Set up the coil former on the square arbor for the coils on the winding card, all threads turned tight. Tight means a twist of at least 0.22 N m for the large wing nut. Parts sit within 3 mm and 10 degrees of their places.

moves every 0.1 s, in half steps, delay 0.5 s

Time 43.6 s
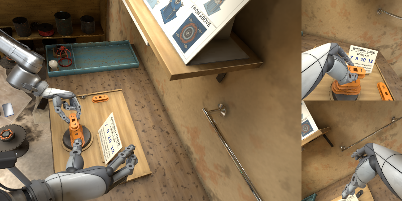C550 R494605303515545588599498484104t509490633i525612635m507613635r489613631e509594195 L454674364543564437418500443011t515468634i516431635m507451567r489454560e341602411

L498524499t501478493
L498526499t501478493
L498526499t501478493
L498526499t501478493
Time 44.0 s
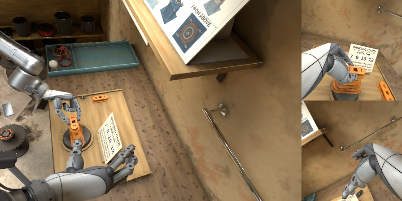C550 R494605303515545588599498484104t509490633i525612635m507613635r489613631e509594195 L454678364543564437418500443011t515468634i516431635m507451567r489454560e341606411

L498524499t501478493
L498518499t501478493
L498510499t501478493
Lt501478493
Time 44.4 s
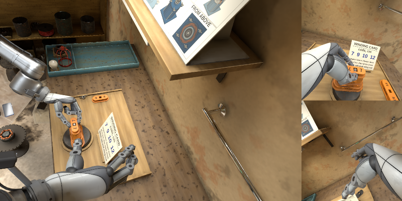C550 R494605303515545588599498484104t509490633i525612635m507613635r489613631e509594195 L454683364543564437418500443011t515468634i516431635m507451567r489454560e341612411

Lt501478493
Lt501478493
Lt501478493
Rm500499500 Lt501478493
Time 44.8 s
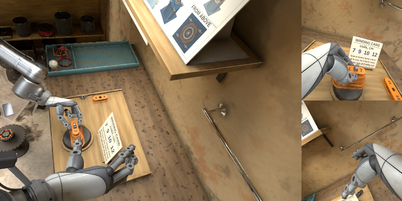C550 R494605303515545588599498484104t509490633i525612635m507613635r489613631e509594195 L454688364543564437418500443011t515468634i516431635m507451567r489454560e341616412

Ri497500500m499484499r500491501 Lt501478493
Ri494500500m498457486r499460495 Lt501478493
Ri493500499m499442461r500434467 Lt501478493
Ri495500499m501455450r500445446 Lt500478493
Rm502479462r502474452 Lt500478493
Rm501495483r501496473 Lt500478493
Ri499500500m501499494 Lt500478493
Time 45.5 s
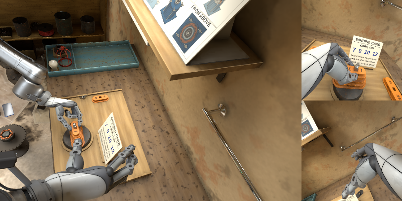C550 R494605303515545588599498484101t509490633i523612635m506602635r489607632e509594195 L454688364543564437418500443011t515468634i516431635m507451567r489454560e341616411

Rm500500498r500500495 Lt500478493
R498502499t500503501i499493502 Lt500482495i503517495
R507524508497494500500t501507501i500490502 Lt500493498i501507498
R518550519494486498500t501510501i500488501 L497494500t500501500i500499500
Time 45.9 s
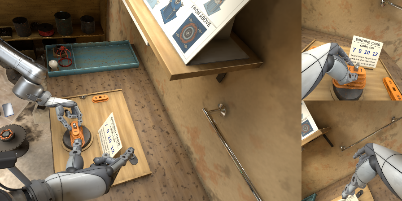C550 R494605303515545588599498484073t509490633i517612634m506547583r489543578e509594195 L454688364543564437418500443011t515468634i516431635m507451567r489454560e341616411

R529572525491480498500t502510500i500489500 L493482509
R533586529490478497500t502509500i500490500 L486468522
R534592532490476497500t501509500i500490500 L478458541500502500500t500501500i500499500
R532594533490476497500t501509500i500490500 L471452556t500503500i500497500m500501503r500501503
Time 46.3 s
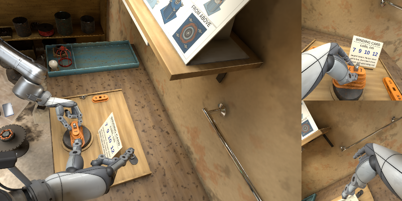C550 R494606304515546588599498484070t509491633i516608635m507547580r489543571e509595194 L454688364543564437418500443011t515469634i517431635m507451567r489454560e341616411

R535598533488474499500t502510500i500490500 L466450572500504500500t499505500i500495500m500501506r500501506
R535596533488474499500t501509500i500489500 L463452583500506500500m499501506r500501506
R537596534490476497500t501509500i500495500e509542512 L462450587t500502500m499500507r500501506
R536598536490476497500t501508500i500495500e508538522 L459452588500504503500m499500506r500501505
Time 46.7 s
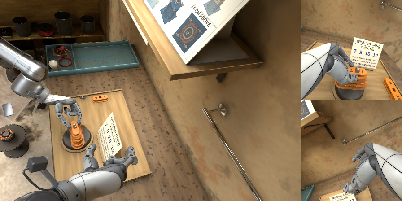C550 R501625311501552585600496501048t511506634i516592636m507547580r489543571e509605189 L451683369543564437418500443013t515470634i516430635m507451567r489454560e339606411

R533596536487476497500t501507500 L459454588500506503500m500500502r500501504
R536596536487476497500t500503499i501490498m500500499 L461452589500506500500m500500502
R534596537490474497500t500499500i500499500m499500500 L462452587500506500500m500500502
R534596537490474497500t500501500m500500501 L462454587502506501500
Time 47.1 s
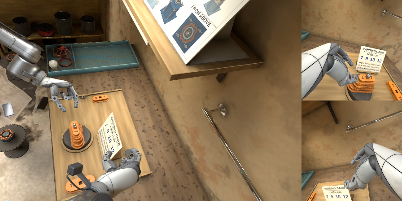C550 R507644317488559580598496518032t513516634i516580636m507547580r489543571e509615189 L445673384542564436416500445019t514474634i516425635m507453573r489455566e340582406

R533596536488476499500t500507499i500496499m500500499r500500499 L463456583m500500502
R533596536488476499500t500502500i499501500m501500500r501500500 L465458577500504500500
R528586532490478497500r500500501e516494576 L472466559500504500500
R525574527492484497500m500500501r500500501 L479476542
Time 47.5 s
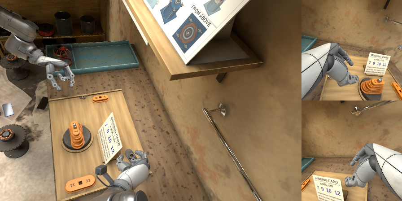C550 R515665325475566571593497536021t514523634i517574635m507547580r489543571e512622196 L437663403540564434415500448020t514475634i516424635m507453577r489456571e338572401

R519554515495490496500t500499500i500501500 L488484521
R512534507
R504516501
hold
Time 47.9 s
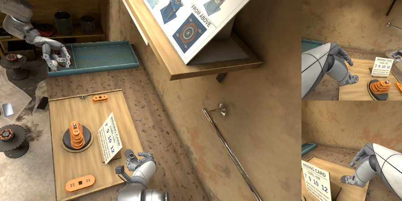C550 R521687333463572559585500553019t515526634i516575635m507547580r490543571e515623209 L429654420538564433413500451020t514475634i516424635m507453580r489456571e337569400

hold
hold
hold
R497498498
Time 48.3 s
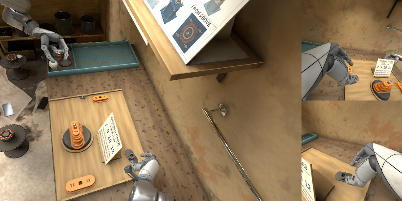C550 R525697336460574554581500559021t514524634i516577635m507547580r489543572e515627215 L427652424537564433413500451020t514475634i516424635m507453580r489456571e337569400

R495496496
hold
R494498498
R494498498500498500500
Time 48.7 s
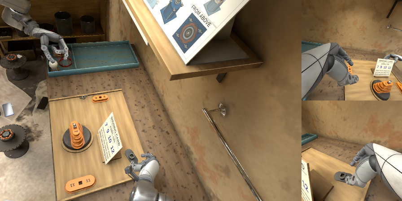C550 R525698336461574554581500559021t514524634i516577635m507547580r489543572e515627215 L427652424537564433413500451020t514475634i516424635m507453580r489456571e337569400

hold
R497500500500500500500
R490508510
R481520521e503498538
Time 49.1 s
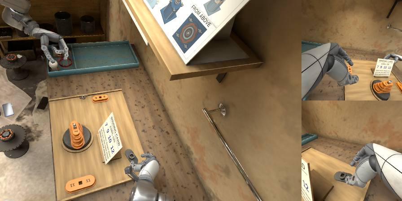C550 R525697336461574554581500559021t514524634i516577635m507547580r489543572e515626215 L427652424537564433413500451020t514475634i516424635m507453580r489456571e337569400

R478528528
R475530531
R479528524
R486522515
